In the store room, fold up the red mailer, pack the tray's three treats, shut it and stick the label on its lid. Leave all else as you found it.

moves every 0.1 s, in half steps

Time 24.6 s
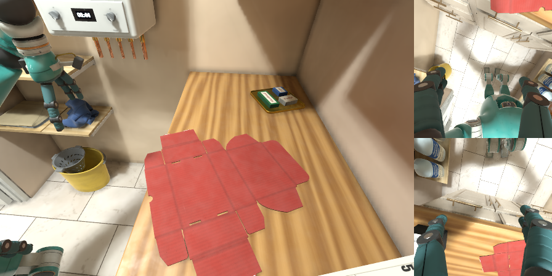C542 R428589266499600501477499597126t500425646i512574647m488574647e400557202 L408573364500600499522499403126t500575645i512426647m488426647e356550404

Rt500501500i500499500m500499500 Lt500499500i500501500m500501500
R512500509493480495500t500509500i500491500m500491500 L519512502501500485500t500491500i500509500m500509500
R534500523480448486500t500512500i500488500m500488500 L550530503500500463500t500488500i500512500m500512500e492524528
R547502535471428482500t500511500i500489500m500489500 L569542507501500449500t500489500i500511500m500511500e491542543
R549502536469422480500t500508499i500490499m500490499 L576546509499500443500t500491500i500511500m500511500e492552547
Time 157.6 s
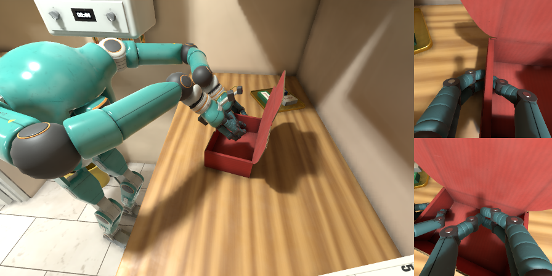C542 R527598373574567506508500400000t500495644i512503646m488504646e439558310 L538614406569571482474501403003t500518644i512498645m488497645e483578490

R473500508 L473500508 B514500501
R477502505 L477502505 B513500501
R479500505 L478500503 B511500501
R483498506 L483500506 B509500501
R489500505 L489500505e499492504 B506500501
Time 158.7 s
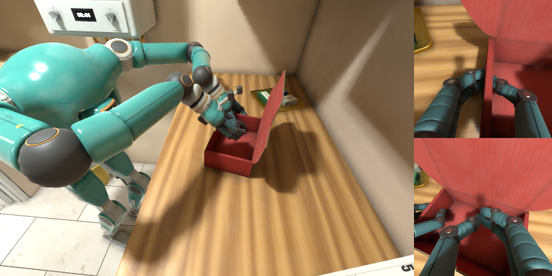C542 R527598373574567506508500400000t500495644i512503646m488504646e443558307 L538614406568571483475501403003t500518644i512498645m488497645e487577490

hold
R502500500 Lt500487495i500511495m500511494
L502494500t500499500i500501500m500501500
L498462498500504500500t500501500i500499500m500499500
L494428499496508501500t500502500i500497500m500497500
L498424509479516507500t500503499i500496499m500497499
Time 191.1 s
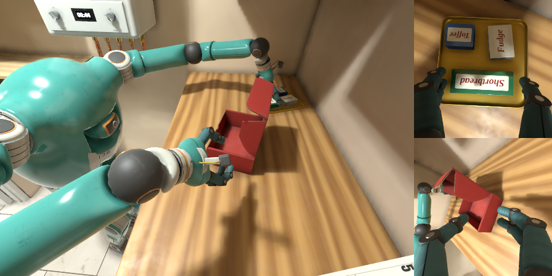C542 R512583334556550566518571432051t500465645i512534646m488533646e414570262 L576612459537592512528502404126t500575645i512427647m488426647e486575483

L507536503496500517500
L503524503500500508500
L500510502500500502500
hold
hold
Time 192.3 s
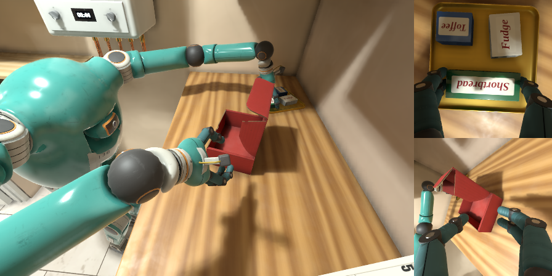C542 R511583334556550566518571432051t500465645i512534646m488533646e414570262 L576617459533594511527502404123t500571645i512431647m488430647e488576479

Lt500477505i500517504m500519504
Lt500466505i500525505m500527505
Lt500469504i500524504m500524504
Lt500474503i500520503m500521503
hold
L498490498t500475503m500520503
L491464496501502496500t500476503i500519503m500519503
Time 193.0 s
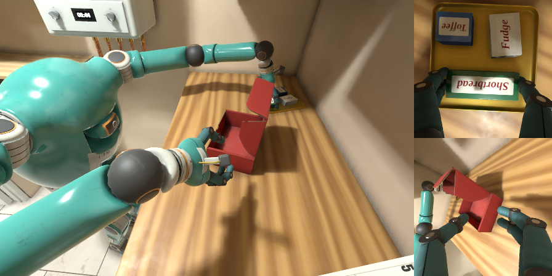C542 R511583334556550566518571432051t500465645i512534646m488533646e414570262 L576616459532594511527502404118t500568646i512433647m488433647e488576479

L474442485501506494500t500479503i500517503m500517503
L445438467500514498500t500485503i500512503m500513503
L424446454499522504500m500512503e479476542
L416450447499526506500
L415456443499526504500
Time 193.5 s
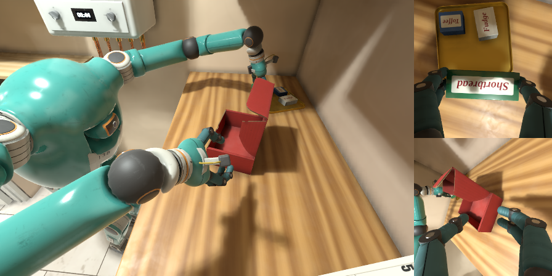C542 R511583334556550566518571432051t500465645i512534646m488533646e414570262 L559600448535594506511502401119t500568646i512432647m488432647e482570489

L416466435500524502500
L416482429500522502500
L417486422500522502500
L424488417500524498500e504494491
L438492407498524492500e511494477
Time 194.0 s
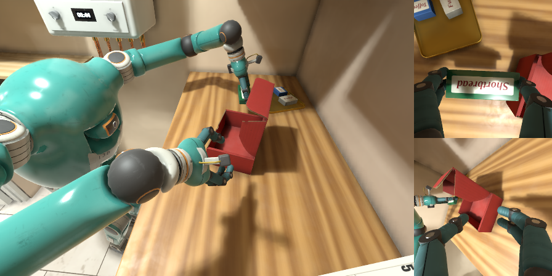C542 R511583334556550566518571432051t500465645i512534646m488533646e414570262 L540595430536593500492503400119t500568646i512432647m488432647e482569490

L451498400497522488500t500483503i500514503m500514503
L454500396497522486500
L456500395498520490500
L460500394499514496500
L462502394498510502500e527494412
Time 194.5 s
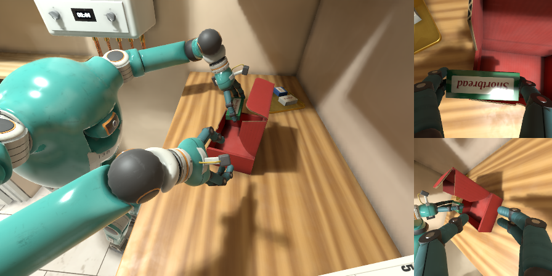C542 R511583334556550566518571432051t500465645i512534646m488533646e414570262 L527595399544589491473503404119t500568646i512432647m488432647e490569471

L464502393499508506500
L469500411499506504500
L483500451498504502500
hold
hold
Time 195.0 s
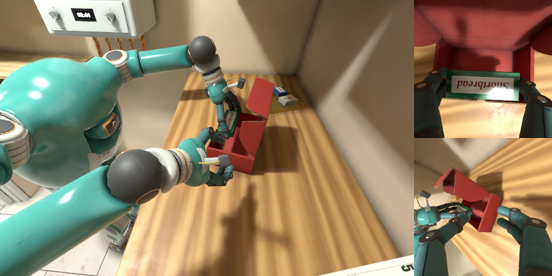C542 R511583334556550566518571432051t500465645i512534646m488533646e414570262 L522595384541591489470502405119t500568646i512432647m488432647e493569460

hold
hold
L500526500500500502500
L502552498
L502562498503500505500
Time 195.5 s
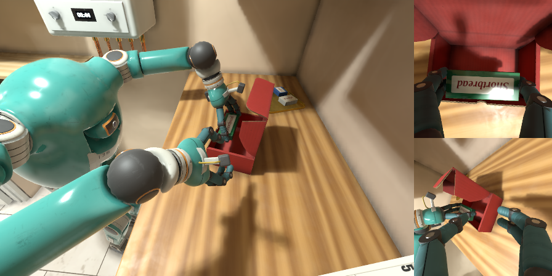C542 R511583334556550566518571432051t500465645i512534646m488533646e414570262 L522601384540591489470502405119t500568646i512432647m488432647e493572461

L502558498504500507500
L500556500502500510500
L500554500502500510500
L500540500e500514500
L500528500
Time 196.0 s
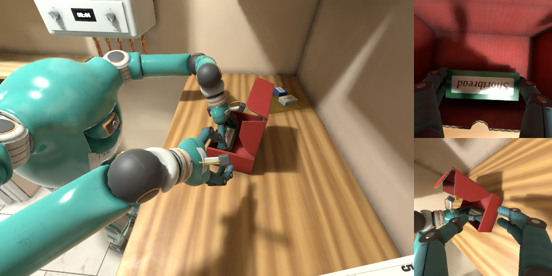C542 R511583334556550566518571432051t500465645i512534646m488533646e414570262 L522615384533594491470502405119t500568646i512432647m488432647e493579461

L500512502
hold
L500500500
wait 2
L498506500
L498510500
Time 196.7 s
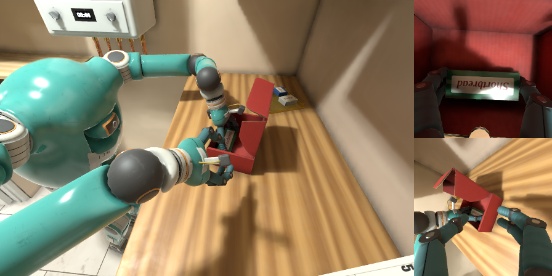C542 R511583334556550566518571432051t500465645i512534646m488533646e414570262 L522617384534594491469502405119t500568646i512432647m488432647e493580461

hold
hold
L500506500t500492502i500507502m500507502
L500496500t500500501i500500501m500500501
L500470502498500498500t500502500i500498500m500498500
L500436502497500495500t500502500i500498500m500497500
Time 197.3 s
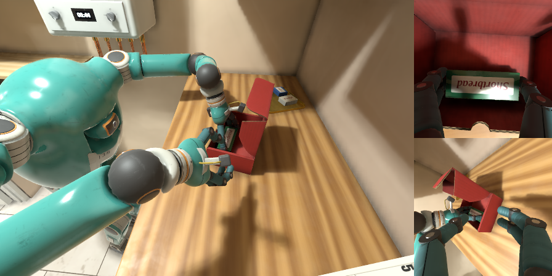C542 R512583334556550566518571432051t500465645i512534646m488533646e414570262 L523611384535593490469502405125t500571646i512429647m488429647e493577461

L499412506498500490500t500503500i500497500m500497500
L498408509497500488500t500503500m500497500e497450505
L498442509498500490500t500503500
L501480504i500499500
L500500500
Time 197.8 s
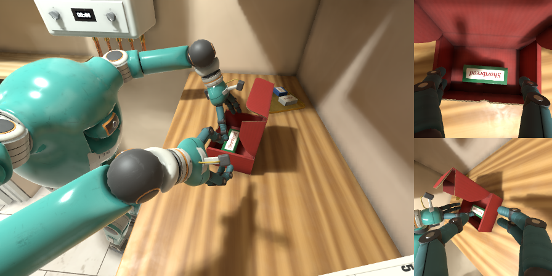C542 R511583334556550566518571432051t500465645i512534646m488533646e414570262 L522598386541591489470503405126t500575646i512426647m488426646e492570462

hold
L501498506t500496500i500504500m500505500
L512492542501500496500t500488500i500512500m500512500
L525486583505498493500m500512500
L532488604503490495500t500490500i500510500m500511500
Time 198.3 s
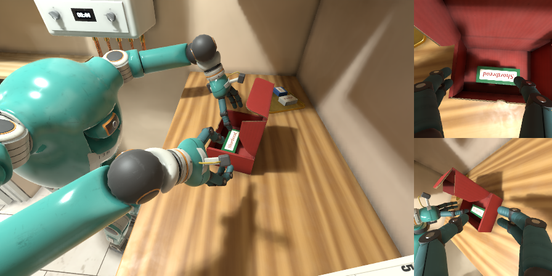C542 R511583334556550566518571432051t500465645i512534646m488533646e414570262 L526596397544589491471505404109t500564646i512437647m488438647e491570470

L534494605498482502500t500493500i500511500m500511500
L538498602497474505500t500494500i500511500m500512500e472492574
L541498599497470505500t500494500i500511500m500511500
L551502591497470505500t500494500i500511500m500511500
L565506578498472502500t500493500i500511500m500510500
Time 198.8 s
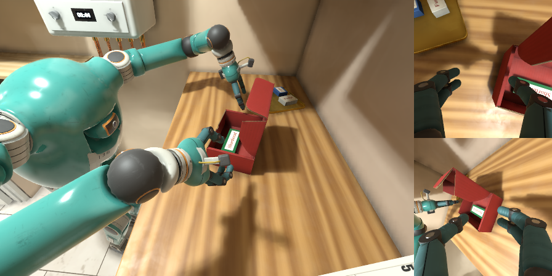C542 R511583334556550566518571432051t500465645i512534646m488533646e414570262 L537596424542591499495501400084t500555646i512453647m488454647e484569487

L581508566502476498500t500492500i500504500m500505500
L589508558503478495500t500492500i500504500m500504500
L592508555503478495500t500491500i500503500
L594508554503478493500t500500499m500503500
L595512548504478489500t500490499i500512499m500512499e514500472
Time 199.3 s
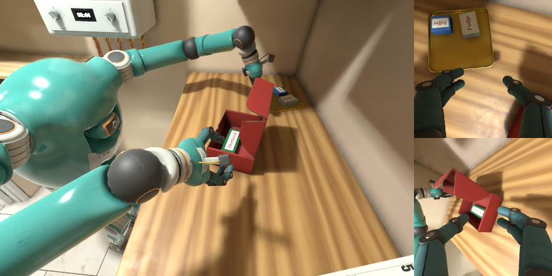C542 R511583334556550566518571432051t500465645i512534646m488533646e414570262 L561598440544589510516503401069t500546646i512459647m488459647e485570485

L596516544503478485500t500497500i500501500m500501500e514502470
L597520540504478483500t500490499i500506499m500506499
L599520539504478481500t500501500i500495500m500495500
L599524537506480480500
L592522535506482480500i500496500
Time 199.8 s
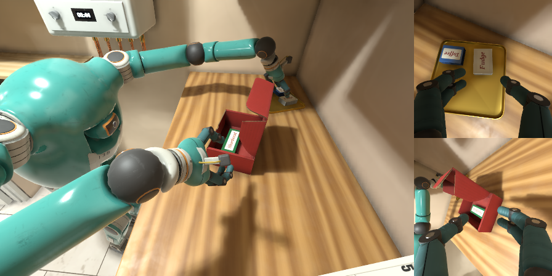C542 R511583334556550566518571432051t500465645i512534646m488533646e414570262 L586604452553582523536503407063t500541645i512461647m488461646e490573474

L558514520503488487500
L522502505
L504498499501500496500
hold
hold
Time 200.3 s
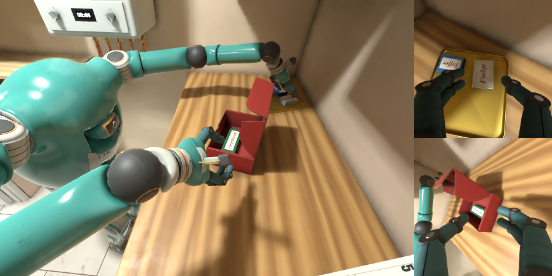C542 R511583334556550566518571432051t500465645i512534646m488533646e414570262 L591605454556579526539502408065t500542645i512460646m488460646e491574468

L503504530503504503500t500502500i500498500m500498500
L506508562504510507500
L508510580504512509500
L507512576504514509500
L507520568504510509500
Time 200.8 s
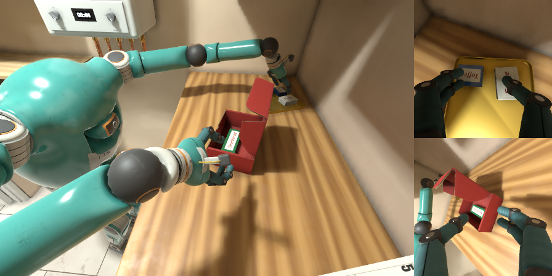C542 R511583334556550566518571432051t500465645i512534646m488533646e414570262 L593607471552582523530508405068t500543645i512458646m488458646e490574473

L507528556500506510500
L505528532500504508500
L505524511499502504500
L502522500498500502500
L500522500
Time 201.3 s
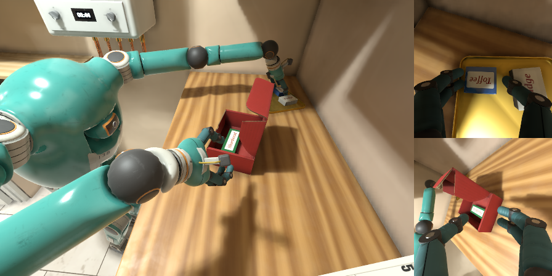C542 R511583334556550566518571432051t500465645i512534646m488533646e414570262 L593614477548585521527508404068t500543645i512458646m488458646e491575469

L500514502
hold
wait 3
L500502500t500496500i500504500m500504500
L500504500t500495500i500505500m500505500
L500504500t500495500i500505500m500505500
